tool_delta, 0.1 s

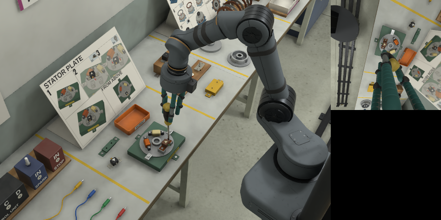R 26 1069 972, -8 100 -4, -88 -9 -46, 38. Base. Camera 1274, 0 73 68, 100 -1 0

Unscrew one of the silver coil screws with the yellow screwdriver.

R500504494500500504484
